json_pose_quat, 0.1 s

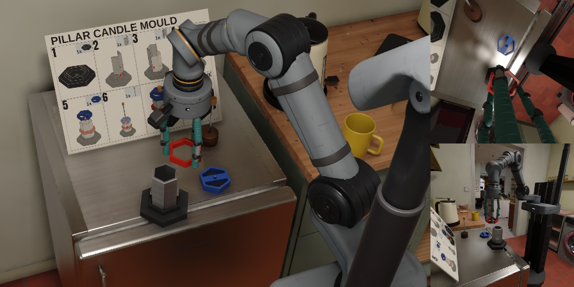R 585 160 157, 0 0 -100, -35 -94 0, 69. Camera -417 566 1242, 64 -31 -70, -38 -92 6
{"arm": {"position": [0.585, 0.160, 0.157], "rotation": [0.002, 0.984, -0.177, -0.001], "gripper": 0.069}}

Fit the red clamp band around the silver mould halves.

{"arm": {"position": [0.573, 0.199, 0.158], "rotation": [0.003, 0.982, -0.190, -0.001], "gripper": 0.060}}
